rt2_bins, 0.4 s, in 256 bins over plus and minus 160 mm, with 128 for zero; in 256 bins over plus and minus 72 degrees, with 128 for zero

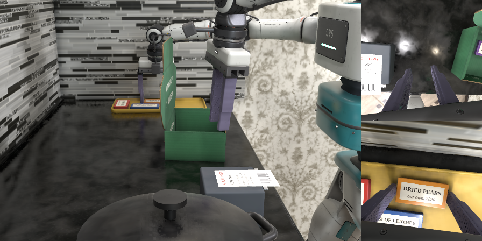R 594 -549 891, 0 -18 -98, -100 3 0, 107. L 435 170 1022, 7 -10 -99, 25 -96 11, 40. Base. Camera 539 1078 1291, -2 -96 -28, -100 2 0

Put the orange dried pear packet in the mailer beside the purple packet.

0 128 128 129 128 128 128 52 128 128 128 128 128 128 175 128 128 128
